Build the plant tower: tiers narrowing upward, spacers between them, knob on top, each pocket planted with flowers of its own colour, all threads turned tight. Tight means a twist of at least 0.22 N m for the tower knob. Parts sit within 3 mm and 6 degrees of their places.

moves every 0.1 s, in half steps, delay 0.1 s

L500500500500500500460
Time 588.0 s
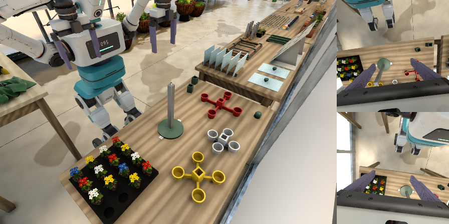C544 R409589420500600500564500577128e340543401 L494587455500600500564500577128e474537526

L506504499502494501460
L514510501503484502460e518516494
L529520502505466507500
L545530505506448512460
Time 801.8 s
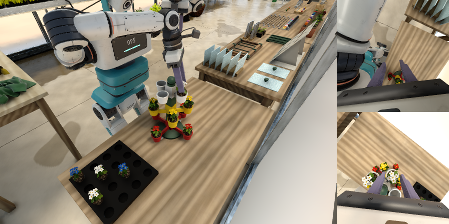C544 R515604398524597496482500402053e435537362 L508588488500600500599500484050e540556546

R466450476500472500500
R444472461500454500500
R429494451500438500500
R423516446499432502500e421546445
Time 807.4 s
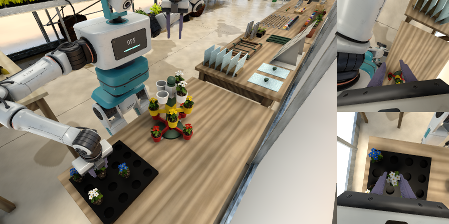C544 R427667335482597516566499575042e370582344 L508588488500600500599500484050e540556546

R534428544500536500500
R547432560502548501500
R554434571502554501500e517482495
R556438575502558501500e518480494
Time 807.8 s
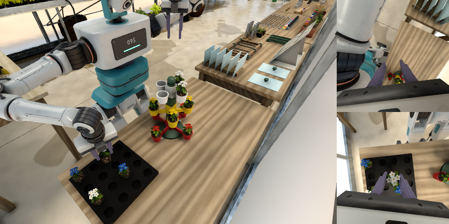C544 R435651346488597521585500553042e369579344 L508588488500600500599500484050e540556546

R557438573500560500500e521482493
R557438573500558500500e523480493
R559436574503558500500
R560436573503560500500
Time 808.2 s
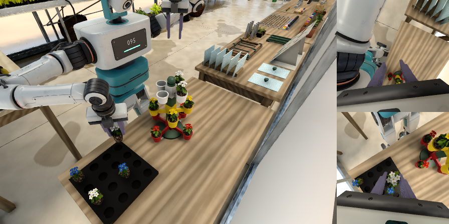C544 R448637362497597523599500512042e374574343 L508588488500600500599500484050e540556546

R558436572503560500500
R558438572501560498500
R557436570501560498500
R557436570503560500500e556448501
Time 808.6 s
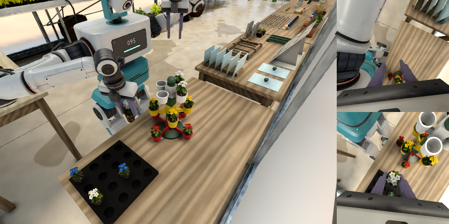C544 R461622379508597522594499466042e383568341 L508588488500600500599500484050e540556546

R557436570503558500500e563440507
R558438569501558498500e568438513
R558440569501560498500e571432523
R560446573503562500500e574424533
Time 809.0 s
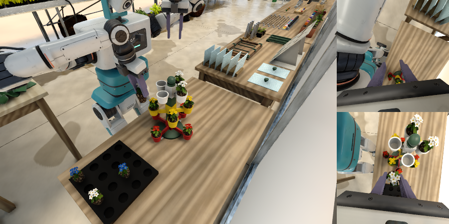C544 R474608394517597516570499429042e397555343 L508588488500600500599500484050e540556546

R560454576503564500500e576422545
R561466574501566498500
R558478572501562498500
R543486555501548498500
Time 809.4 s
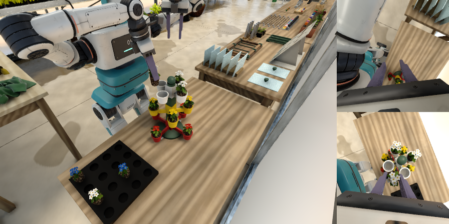C544 R487599411523597506528500404042e415538353 L508588488500600500599500484050e540556546

R528492532501530498500
R513496513501514498500
R503498502
hold
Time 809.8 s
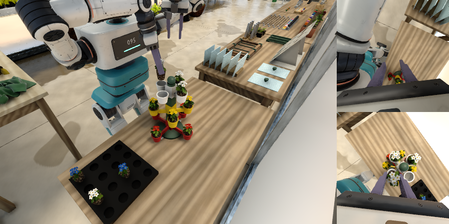C544 R492597417524597502509500400042e424530362 L508588488500600500599500484050e540556546

hold
R500512500
R500526500
R500544500
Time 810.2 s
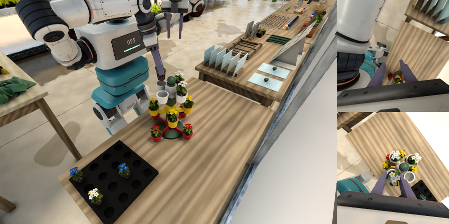C544 R492599417524597502509500400042e424531361 L508588488500600500599500484050e540556546

R500556503e512510497
R499552502e511508499
R500540500
R500526500
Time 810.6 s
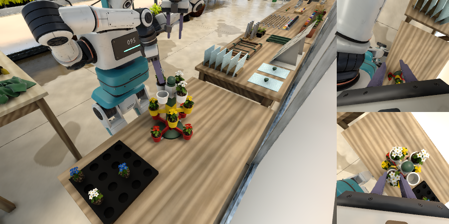C544 R492610417524597502509500400042e426533361 L508588488500600500599500484050e540556546

R500514500502502501511
hold
R500500500500500500500
hold
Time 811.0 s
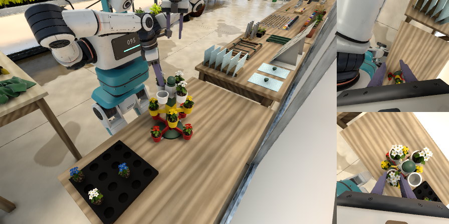C544 R492613418524597503508501400044e427534360 L508588488500600500599500484050e540556546

R500500500
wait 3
R500488500
R500470500
R500446500
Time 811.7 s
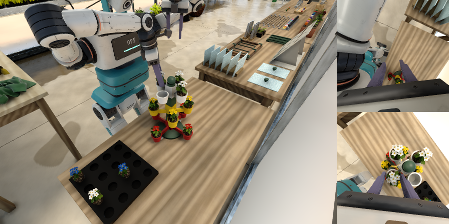C544 R492613418524597502509500400053e427534360 L508588488500600500599500484050e540556546

R495432496
R480438487
R461456475
R438482459e428508471
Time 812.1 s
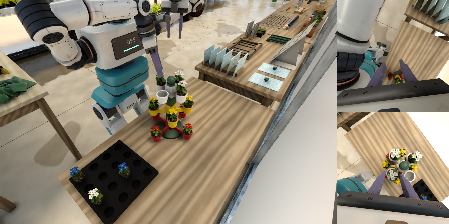C544 R490599416524597502509500400053e422531360 L508588488500600500599500484050e540556546

R423506446500502500500e410522462
R419518438500510500500e403534462
R425526430499520502500e406540467
R440538422499538502500e417542475
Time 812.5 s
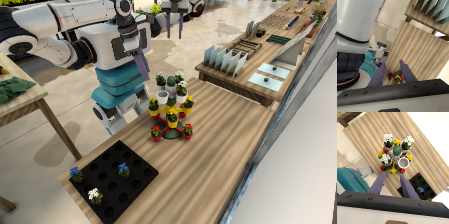C544 R475598405525597502505501400053e403536352 L508588488500600500599500484050e540556546

R453548414500556503500e430540483
R460554409500566503500
R462556409499572502500
R462556409499572502500
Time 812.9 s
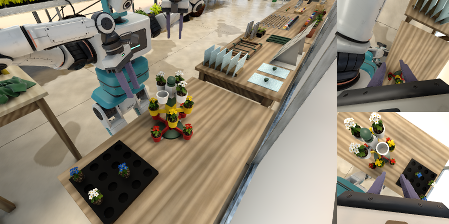C544 R463608386523597493468501405053e386546348 L508588488500600500599500484050e540556546

R461556408499572502500
R461556408497572500500e464538497
R461556408497572500500
R462554409497572500500
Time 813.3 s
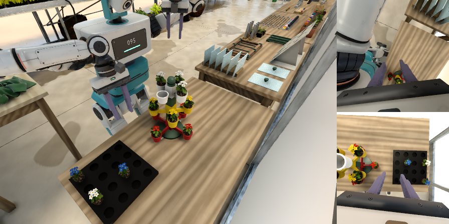C544 R454621366516597482423501437053e376556346 L508588488500600500599500484050e540556546

R462556409499574502500
R460556409499574502500
R458554411497572500500
R460554412497572500500
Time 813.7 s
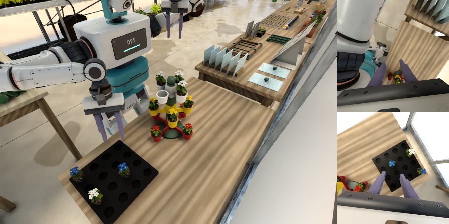C544 R446634346503597477401500488053e370565346 L508588488500600500599500484050e540556546

R461556411499572502500
R463556412499572502500e502526494
R460556415497570500500
R460554418498568499500
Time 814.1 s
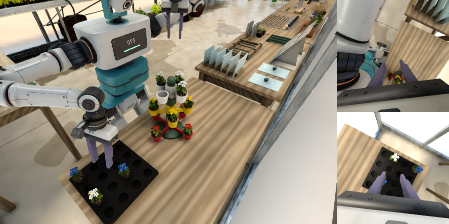C544 R437646327490597479409499542053e369571345 L508588488500600500599500484050e540556546

R467548423498564499500
R476536443497548500500
R486522466497528500500
R495508483498514499500
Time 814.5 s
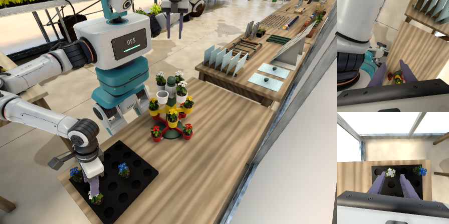C544 R429656312482597485436500577053e372573344 L508588488500600500599500484050e540556546

R499502494500504500500
hold
hold
R500508500
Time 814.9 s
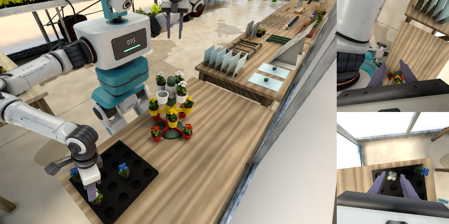C544 R428658309480597487443500582053e373574343 L508588488500600500599500484050e540556546

R502520501
R502538501
R502552501
R503558500
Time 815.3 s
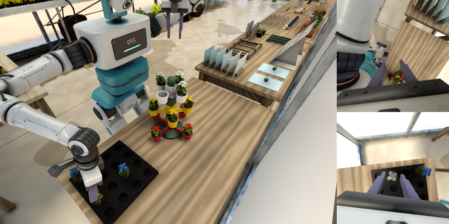C544 R428662309480597486443500582053e374575343 L508588488500600500599500484050e540556546

R503556500
R500542500
R500524500
R500510500
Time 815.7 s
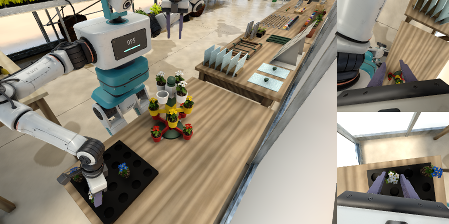C544 R429674309480597487443500582053e378577341 L508588488500600500599500484050e540556546

hold
hold
R500500500500500500497
R500500500500500500496
hold
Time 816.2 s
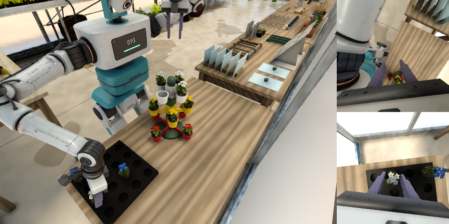C544 R429675309480597486443500582053e378578341 L508588488500600500599500484050e540556546

hold
R500500500500500500497
hold
R500500500500500500497
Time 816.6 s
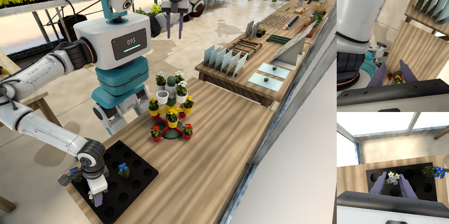C544 R429675309480597486443500582046e378578341 L508588488500600500599500484050e540556546

hold
R500500500500500500497
hold
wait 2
R500488500
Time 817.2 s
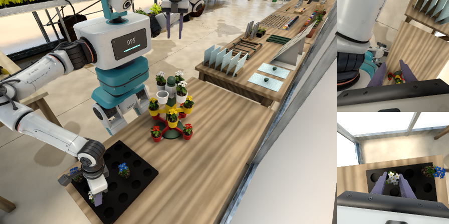C544 R429675309480597486443500582042e378578341 L508588488500600500599500484050e540556546

R500474500
R502452501498498499500
R505432507500494500500
R515426520500482500500
